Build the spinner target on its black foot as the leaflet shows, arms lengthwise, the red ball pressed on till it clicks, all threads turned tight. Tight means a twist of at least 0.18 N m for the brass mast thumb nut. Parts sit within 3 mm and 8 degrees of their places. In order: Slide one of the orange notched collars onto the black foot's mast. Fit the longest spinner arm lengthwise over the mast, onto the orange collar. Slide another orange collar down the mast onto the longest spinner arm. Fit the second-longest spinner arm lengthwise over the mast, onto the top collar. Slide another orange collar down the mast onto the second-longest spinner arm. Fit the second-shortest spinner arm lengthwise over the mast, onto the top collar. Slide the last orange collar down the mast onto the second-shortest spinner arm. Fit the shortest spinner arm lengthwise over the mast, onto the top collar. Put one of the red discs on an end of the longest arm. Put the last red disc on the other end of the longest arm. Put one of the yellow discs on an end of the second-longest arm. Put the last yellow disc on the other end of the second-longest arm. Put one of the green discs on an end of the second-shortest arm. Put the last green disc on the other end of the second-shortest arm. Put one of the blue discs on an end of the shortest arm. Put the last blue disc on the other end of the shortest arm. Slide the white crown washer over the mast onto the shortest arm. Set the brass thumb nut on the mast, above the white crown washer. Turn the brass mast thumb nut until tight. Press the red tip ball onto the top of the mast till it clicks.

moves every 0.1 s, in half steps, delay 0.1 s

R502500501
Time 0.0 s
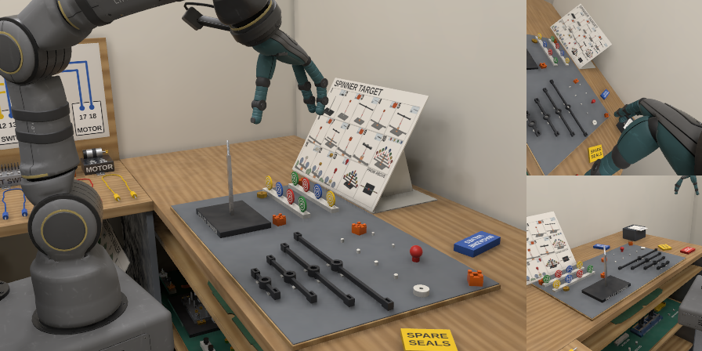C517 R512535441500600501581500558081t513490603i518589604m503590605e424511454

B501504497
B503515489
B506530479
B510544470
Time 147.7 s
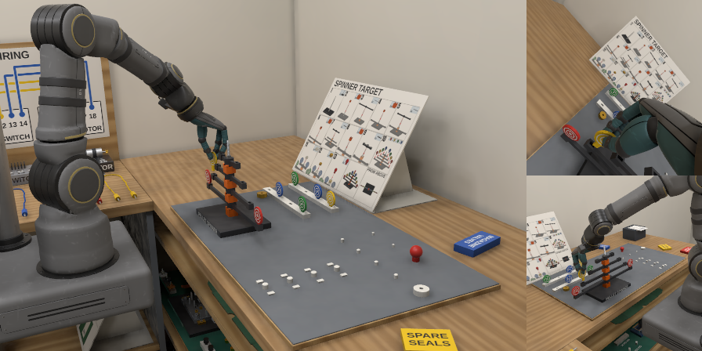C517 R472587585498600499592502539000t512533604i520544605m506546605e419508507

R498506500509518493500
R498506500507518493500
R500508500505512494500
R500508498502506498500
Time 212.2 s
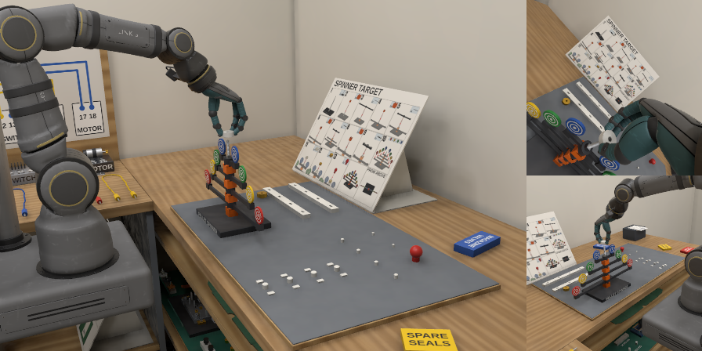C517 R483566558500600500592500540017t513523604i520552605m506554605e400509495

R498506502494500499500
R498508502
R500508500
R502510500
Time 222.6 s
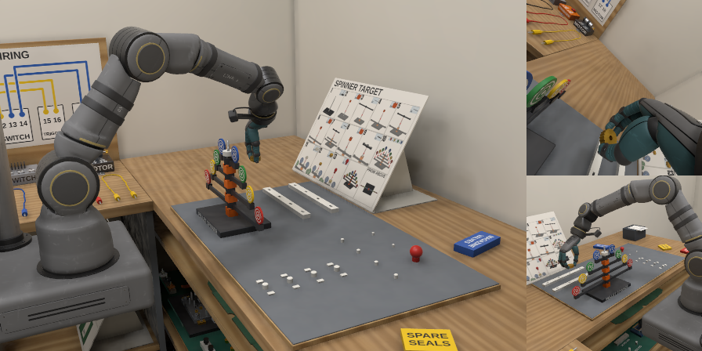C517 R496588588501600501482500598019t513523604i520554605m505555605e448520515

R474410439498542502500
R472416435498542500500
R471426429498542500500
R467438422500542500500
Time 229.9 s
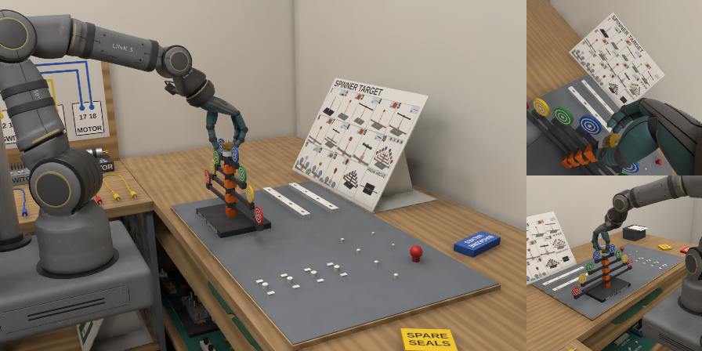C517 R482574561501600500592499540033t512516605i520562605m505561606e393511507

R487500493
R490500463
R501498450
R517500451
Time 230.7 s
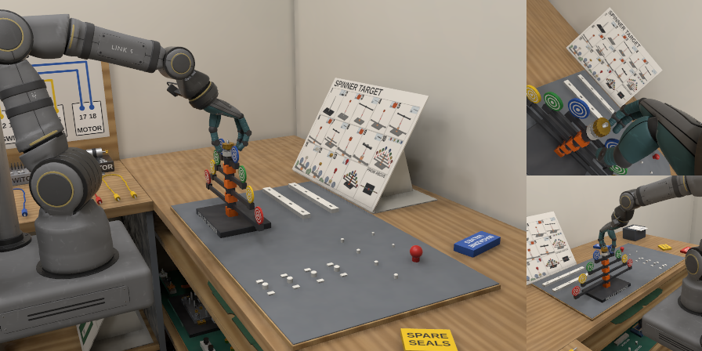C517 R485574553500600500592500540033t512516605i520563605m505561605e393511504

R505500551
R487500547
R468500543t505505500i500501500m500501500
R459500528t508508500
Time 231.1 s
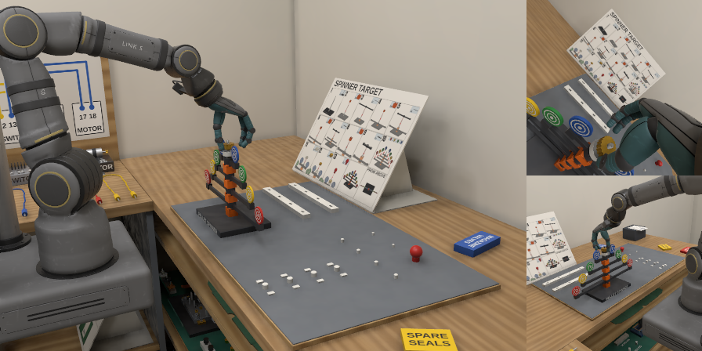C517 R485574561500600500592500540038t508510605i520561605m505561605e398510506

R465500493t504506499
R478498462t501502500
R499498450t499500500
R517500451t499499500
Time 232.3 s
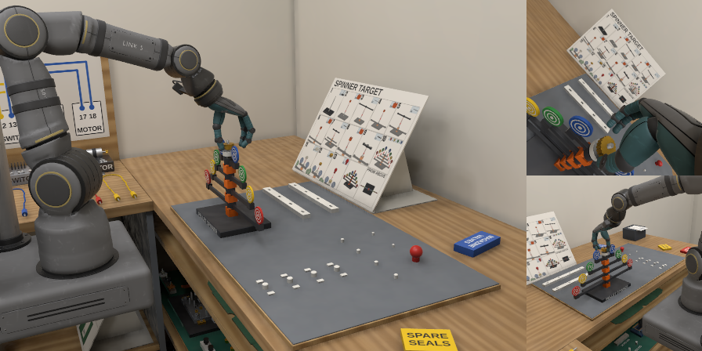C517 R485574561500600500592500540038t508510604i520561606m506561605e399510505

R465500493t504506500
R480500462t501502500
R499500450t499500500
R517500451
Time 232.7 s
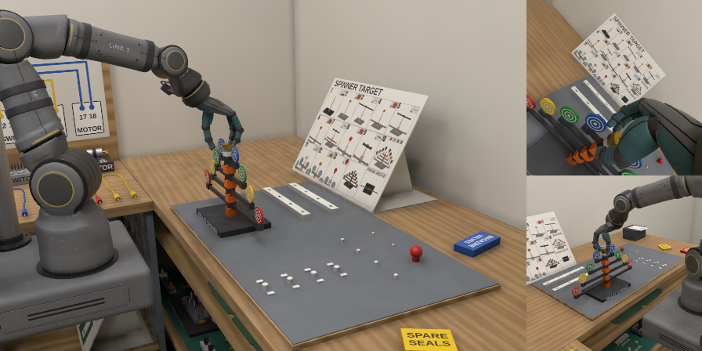C517 R479574560501600500592499540033t514518604i520561606m506564606e393511505

R535500455
R543500468m499494499
R540500502i499496499
R525500535m500499500
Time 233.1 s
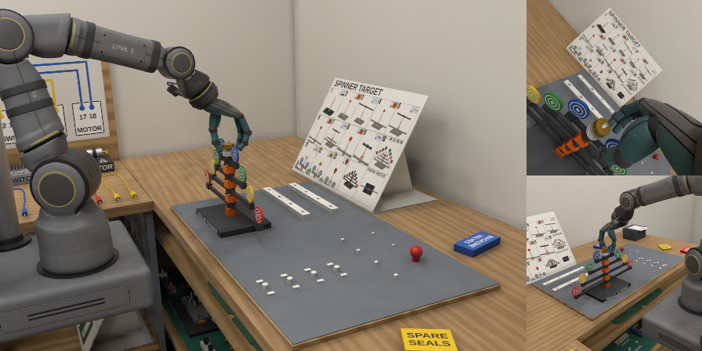C517 R485574553500600500592500540032t513517604i520562606m506562605e394511503

R505500551m500501500e522496520
R487500547m500501500
R468500543t505504500
R459500530t508508500
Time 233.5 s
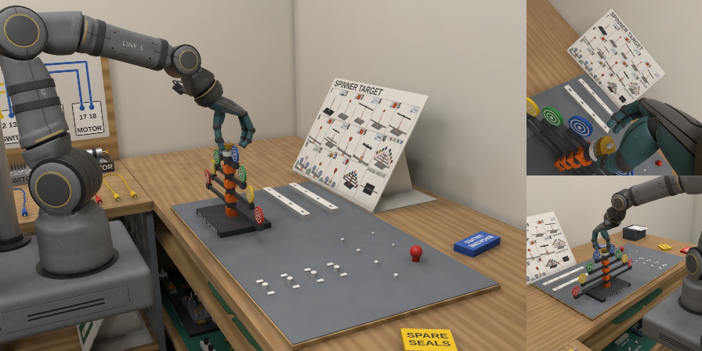C517 R485574560500600500592500540039t508510604i520561605m505562605e399510506

R464500494
R480500462t501502500
R499500448t499500500
R517500451t499499500
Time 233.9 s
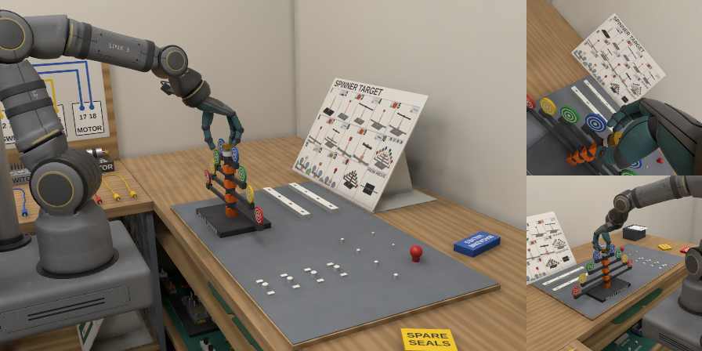C517 R479574560501600500592499540033t514518604i520561605m506565606e393511505

R535500455m499494499
R542500462m499493499
R532500477m500498500
hold
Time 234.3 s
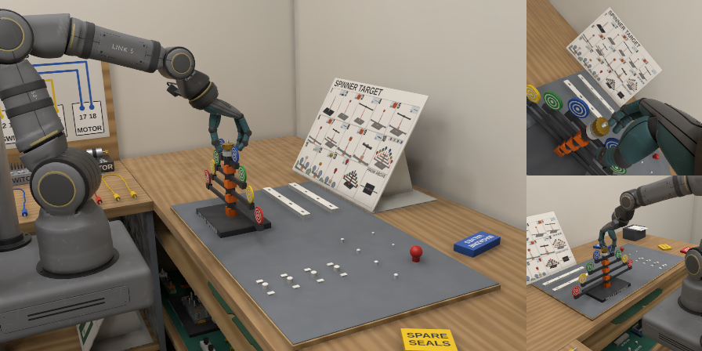C517 R485574552500600500592500540032t513517604i520562605m505561605e394511503

R504500498m500501500
hold
hold
R506500519
R510500537
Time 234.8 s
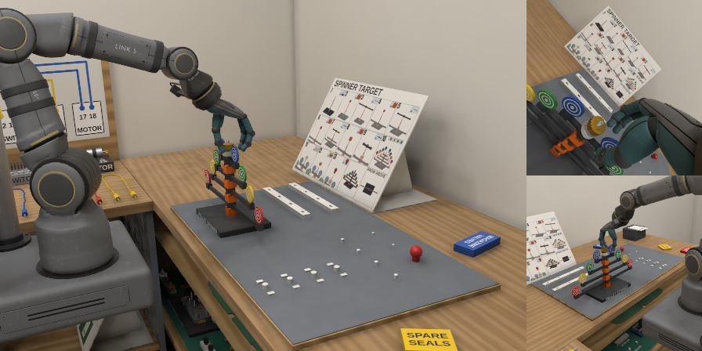C517 R486574552500600500592500540032t513517604i520562605m505562605e395510503

R505500549
R491498547
R472498543
R462500535t506506500
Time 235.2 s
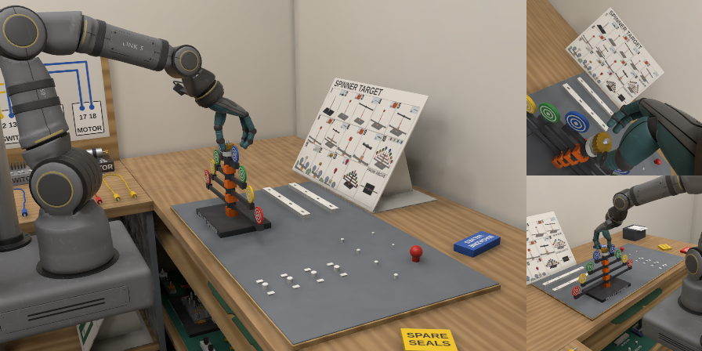C517 R486574559500600500592500540037t508512604i520562605m505562605e399510505

R470500503t504506500
R481500470t501502500
R499498452
R513500449
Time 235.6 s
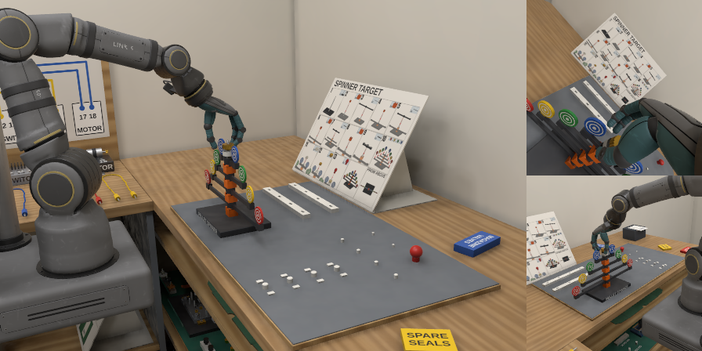C517 R480574561501600500592499540032t513517604i520562605m505562605e394511504

R531500455
R540500464m500496499
R535500495
R523500528
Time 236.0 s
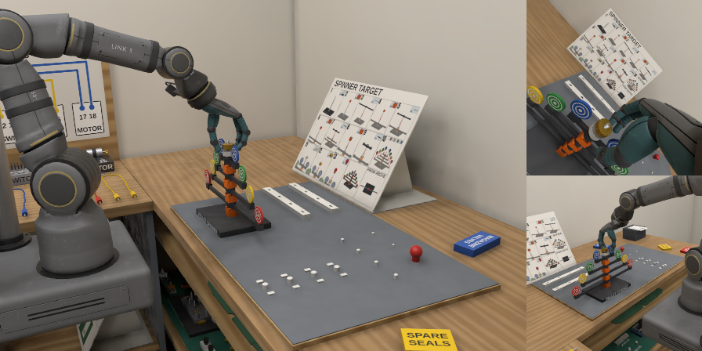C517 R484574553500600500592500540032t513517604i520563605m505562605e394511502

R505500547
R489500547
R472500543
R462500536t506505500
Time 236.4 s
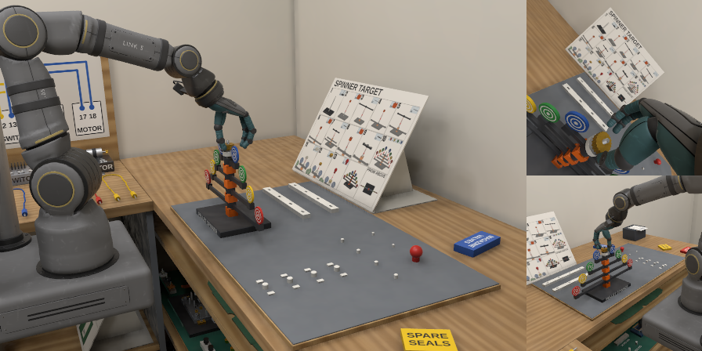C517 R486574558500600500592500540037t508512604i520562605m506561605e399509504

R470500503t504506500m500501500
R481500470t501502500
R499500452
R515500451t499499500
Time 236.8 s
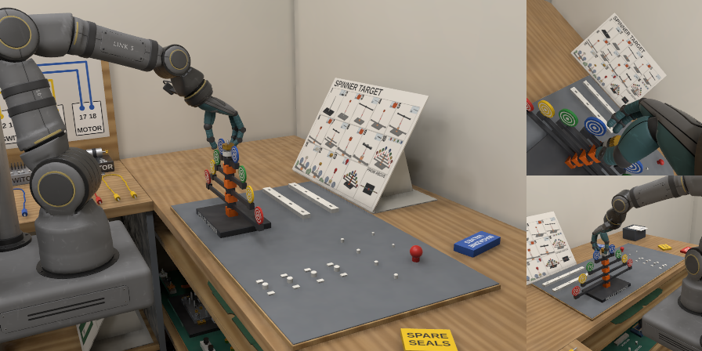C517 R480574561501600500592499540032t513518604i520562605m506562605e394511504

R531500455m499496500
R540500464m499495500
R535500493m500498500
R523498528
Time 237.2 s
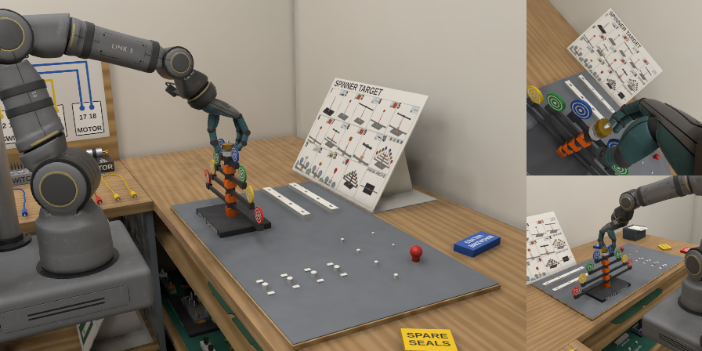C517 R484574553500600500592500540033t513517604i520562605m505562605e395510502

R505500547m500501500
R489500547m500501500
R472500543
R462500535t506505500
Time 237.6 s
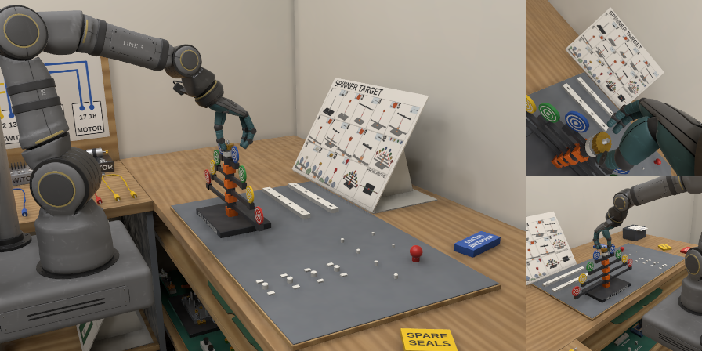C517 R486574558500600500592500540037t507512604i520562605m505562605e399509503

R467500505t505506500
R481500470t502502500
R499500452t500501500
R515500451t499500500
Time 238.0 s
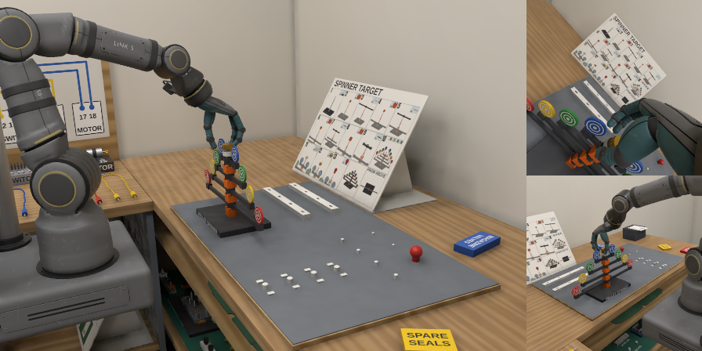C517 R480574561501600500592499540032t514517605i520562605m505562605e395510503

R531500455
R538500464m500495499
R535500493m500498500
R523500528
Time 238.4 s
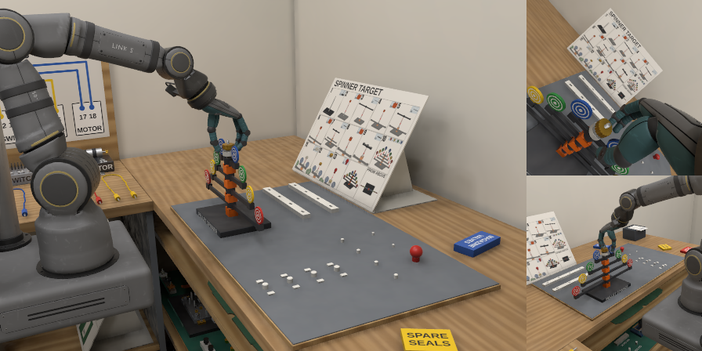C517 R484574553500600500592500540032t513517605i520563605m505562605e395510501

R505500547m500501500e522496520
R491500547
R474498544
R462500536t506505500
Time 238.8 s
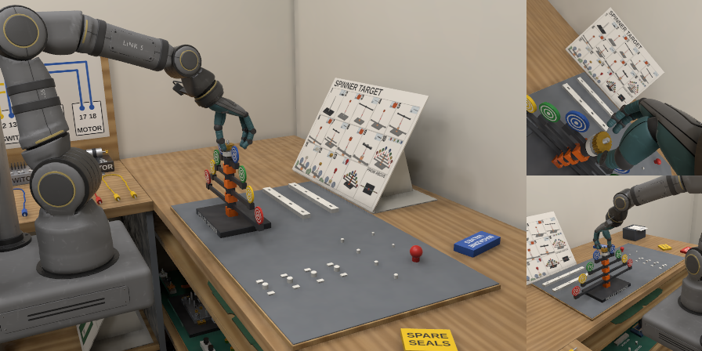C517 R486574558500600500592500540036t508513604i520562605m505562605e399509504

R467500505t505506500
R481500470t502502500
R499498450t500501500
R513500451t499499500
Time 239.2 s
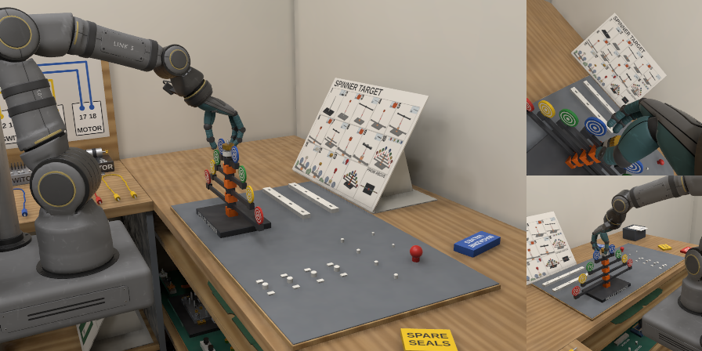C517 R480574561501600500592499540032t514517605i520562605m506562605e395511503

R529500455m499496499
R538500460m499495499
R533500473m500498500
hold
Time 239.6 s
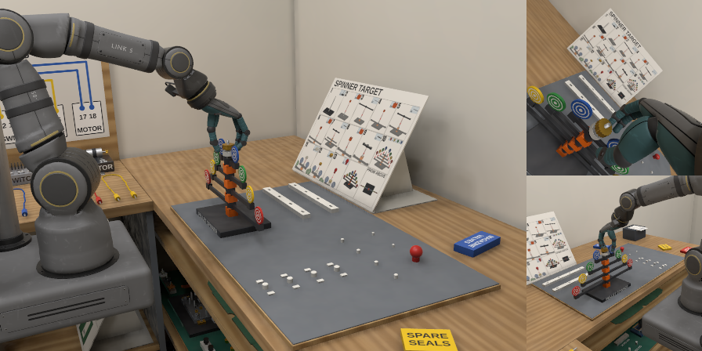C517 R484574553500600500592500540033t513517605i520563605m505562605e395510501

hold
Rm500501500
hold
R502500502
R506500521
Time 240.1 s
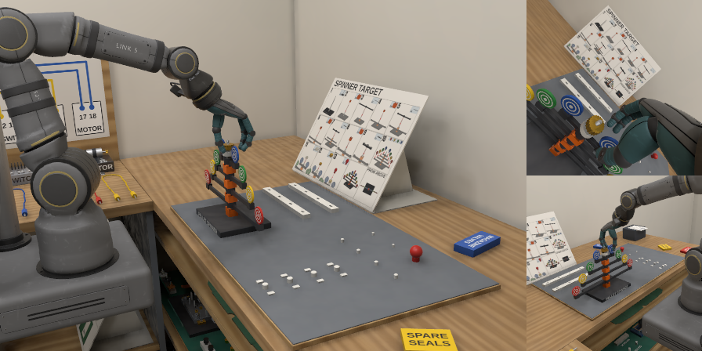C517 R486574551500600500592500540033t513517605i520562605m505562605e396510501

R510500541
R505500551
R491500547
R472500541t503503500
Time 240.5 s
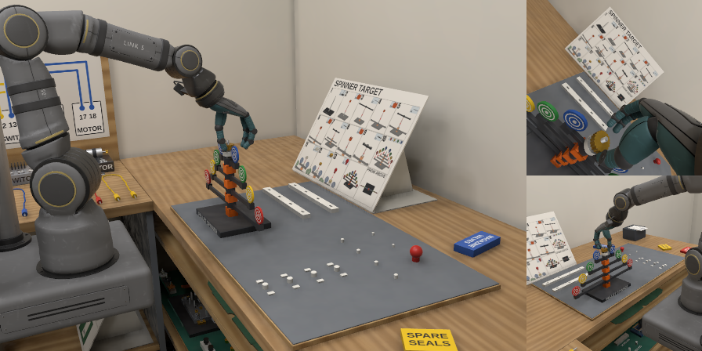C517 R487574558500600500592500540037t508513605i520562605m505562605e400509503

R460500534t507507500
R466500503t506508499
R477498470t501502500
R497498449
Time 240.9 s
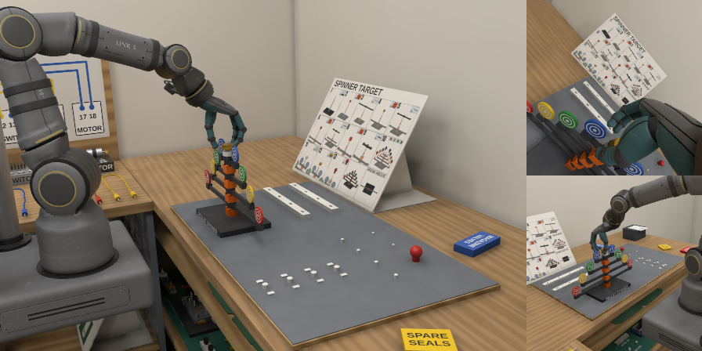C517 R480574562501600500592500540031t514518604i520562605m505562605e397510503

R513500451
R531502453t499499500m499495499
R542500464m499494499
R539500496i499495500m500498500
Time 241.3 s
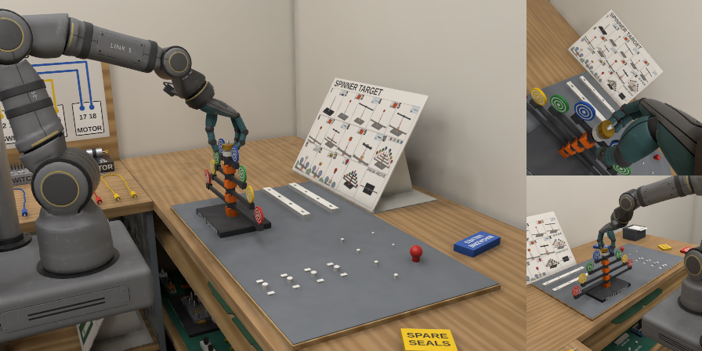C517 R483574554500600500592500540034t513517605i521564605m505563605e394511501

R527500531i500499500
R507500547
R491500547
R472498541
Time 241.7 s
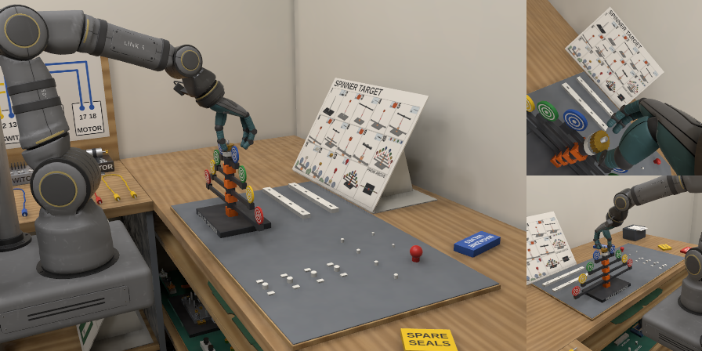C517 R487574558500600500592500540036t508513604i520562605m505562605e400509502

R460500536t507506500
R465500505t506508500
R477500470t502503500
R497498449t500501500
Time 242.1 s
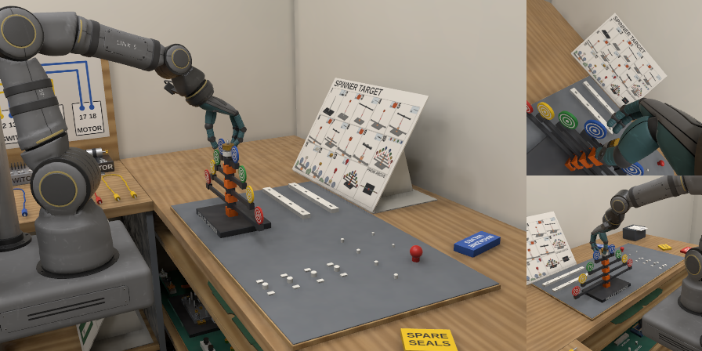C517 R480574562500600500592500540032t514517605i520562605m505562605e397510503

R513500449t499499500
R531502453
R540500464m499495499
R539500496i498495500
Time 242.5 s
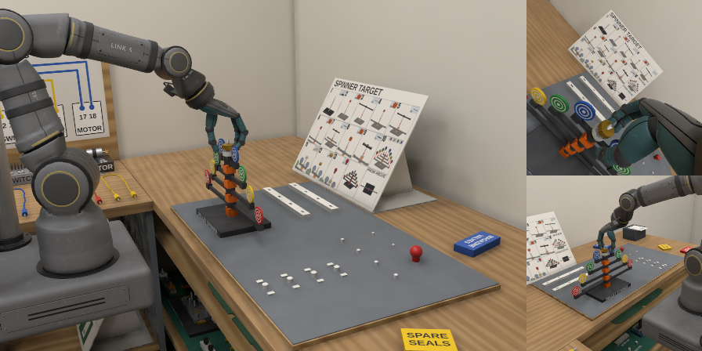C517 R483574554500600500592500540033t513517605i521564605m506562606e394510500

R527500531i499498500
R509500549m500501500
R491498547
R472498543i500501500
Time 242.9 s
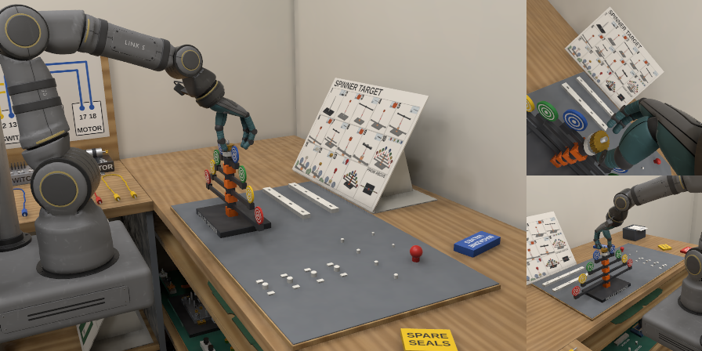C517 R487574558500600500592500540036t508513604i520561605m505562605e401509502

R460500534t507506500
R465500505t506508500
R477500470t502503500
R495500451t500501500
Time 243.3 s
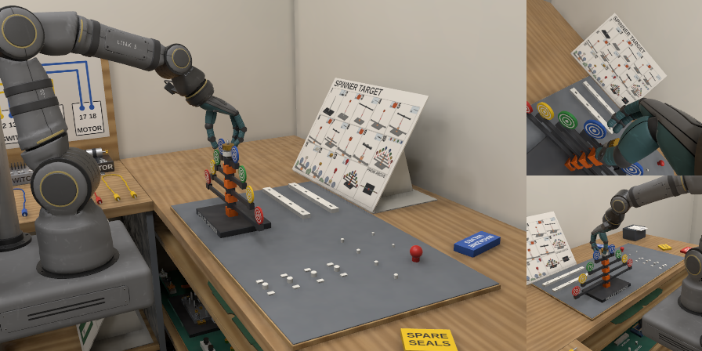C517 R480574562500600500592500540032t514517605i520562605m505562605e398510502

R513500449t499499500
R531500453m499495499
R542500464i500497500m500494499
R539500496m500498500
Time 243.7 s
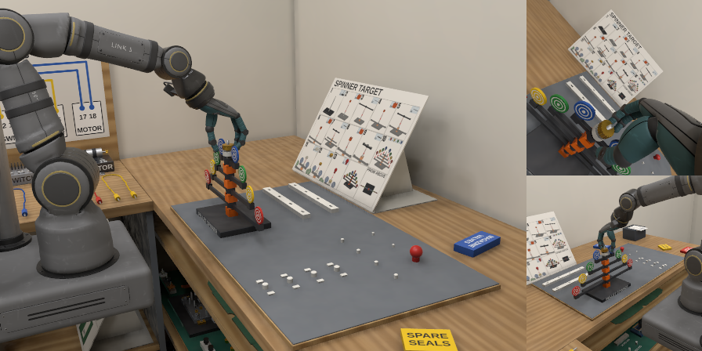C517 R483574554500600500592500540034t513517605i520564606m505563605e395510499

R527500531
R507500549
R491500547
R472500543
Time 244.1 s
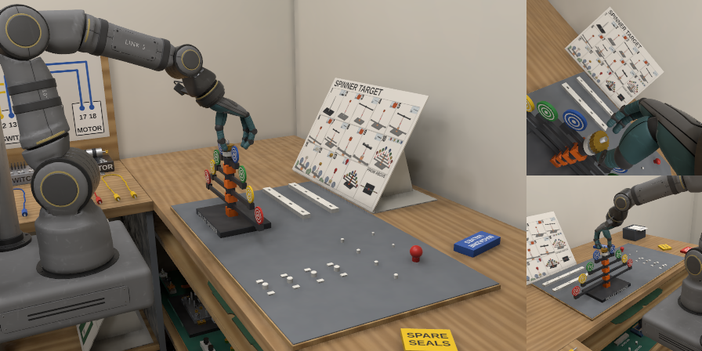C517 R487574558500600500592500540036t508513604i520562606m505562605e401509501

R460500534t507506500
R466500503t506508500
R477498468t501502500
R497500451
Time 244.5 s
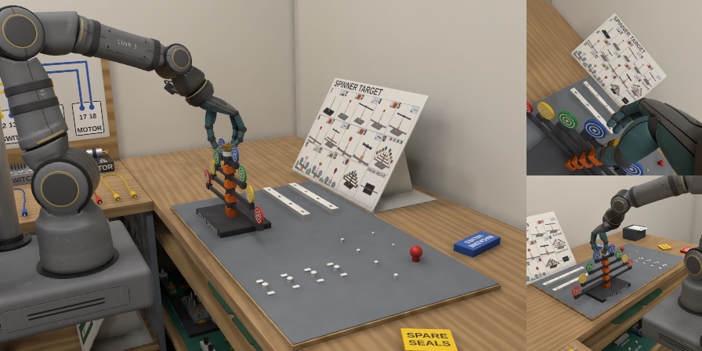C517 R480574562500600500592500540032t514517605i520562606m505562605e398509502

R513500451
R531502455
R540500460m499495499
R533500473i498496499m500498499
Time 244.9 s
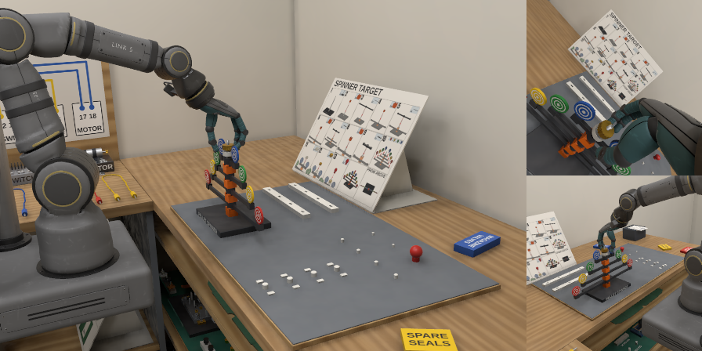C517 R483574554500600500592500540033t513517605i521564606m505562606e395510499

Rm500500499
Rm500501500
Ri501500500
hold
R504500502
R510500523
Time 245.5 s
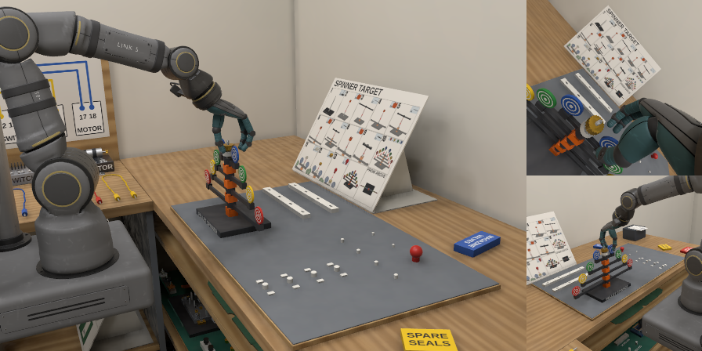C517 R486574551500600500592500540032t513517605i520561605m505562605e397510499

R514500544
R507500553
R491500547
R470500543e489504511
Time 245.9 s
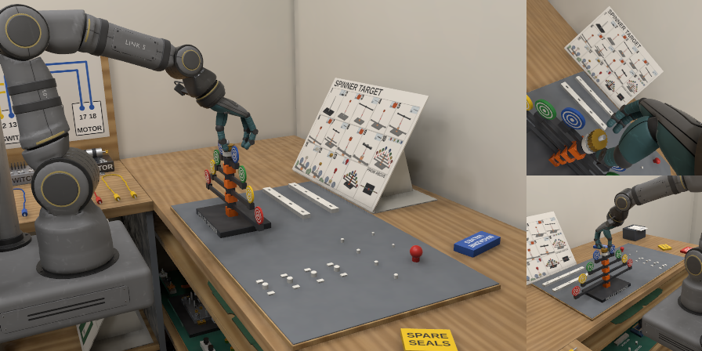C517 R487574557500600500592500540035t509514605i520561605m505562605e402509501

R456500534t509507500
R462500502t508509499
R475498467t502503500
R495498449t499500500
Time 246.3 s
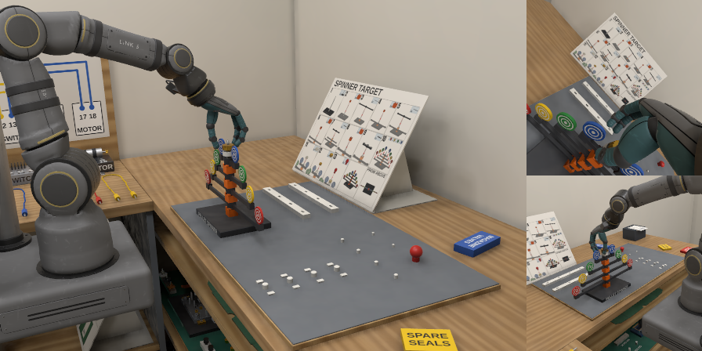C517 R481574563500600500592500540032t514517604i520561605m505562605e398510502

R511500451
R531502455m500495499
R544500464i498498500m500493499
R543500496i498495499m500497499
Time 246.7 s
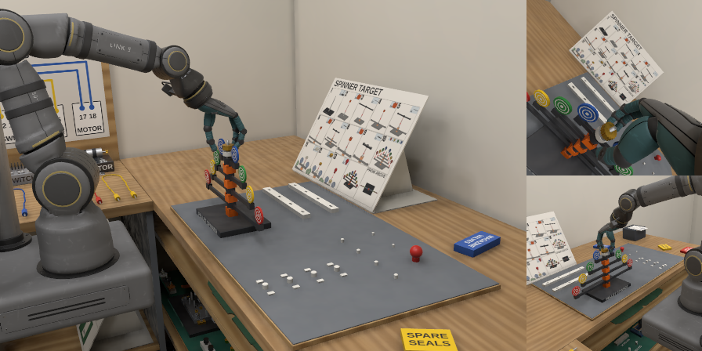C517 R482574555500600500592499540035t513517604i522566606m505564606e395510499

R531500531i499498500m500499500
R511500549m500501500
R491500547
R470500543
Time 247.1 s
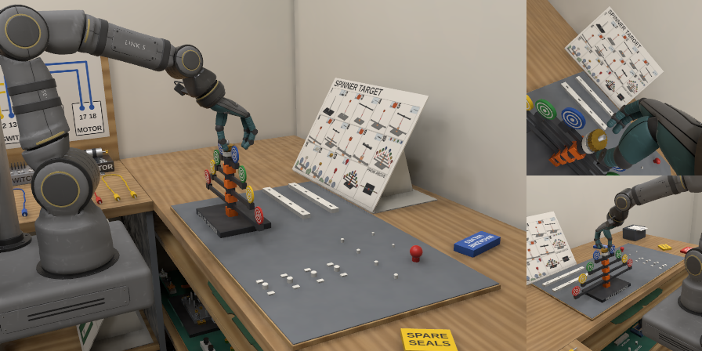C517 R487574557500600500592500540035t509514604i520561605m506561605e401509501

R456500536t508507500
R462500502t508509500
R475500467t502503500
R495498449
